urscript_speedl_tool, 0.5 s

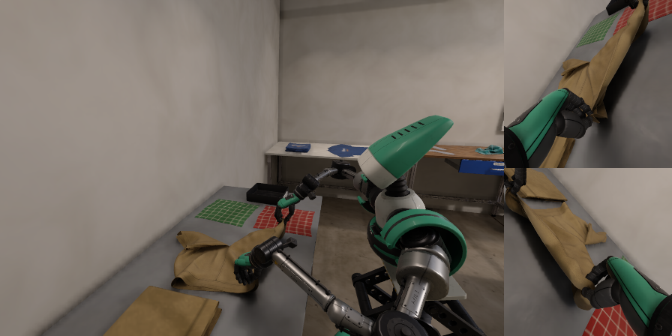R 141 568 1028, -8 100 -1, -100 -8 -3, 0, tips 14 43 122, 19 59 125, 4 58 126, -13 52 121, -28 53 109. L -7 597 691, -3 100 4, 53 5 -85, 0, tips 15 -50 120, 20 -62 126, 4 -48 123, -12 -50 122, -27 -52 109. Base. Camera 681, 0 29 96, 100 1 0

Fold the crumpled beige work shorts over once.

speedl(in_tool([0.017, -0.082, 0.090, 0.11, 0.00, -0.03]), a=5) # right
rq_move(255) # right
set_thumb([0.000, 0.000, 0.000]) # right
set_index([0.000, 0.000, 0.000]) # right
set_middle([0.000, 0.000, 0.000]) # right
set_ring([0.000, 0.000, 0.000]) # right
set_little([0.000, 0.000, 0.000]) # right
speedl(in_tool([0.031, 0.036, 0.059, -0.06, -0.01, 0.09]), a=5) # left
rq_move(255) # left
set_thumb([0.000, 0.000, 0.000]) # left
set_index([0.000, 0.000, 0.000]) # left
set_middle([0.000, 0.000, 0.000]) # left
set_ring([0.000, 0.000, 0.000]) # left
set_little([0.000, 0.000, 0.000]) # left
set_base([0.000, 0.000, 0.000])
